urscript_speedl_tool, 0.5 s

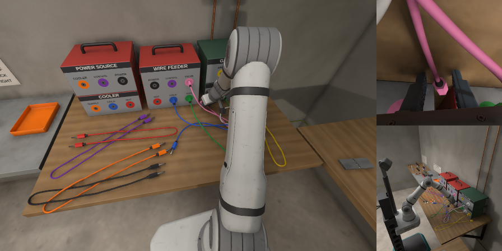R 96 606 724, -25 85 46, -89 0 -46, 34. Base. Head -15 47. Camera 624, 0 73 69, 100 0 0

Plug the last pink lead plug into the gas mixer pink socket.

speedl(in_tool([-0.016, 0.001, 0.008, 0.06, -0.05, 0.10]), a=5)
rq_move(184)
set_base([0.000, 0.000, 0.000])
set_head([0.00, 0.00])
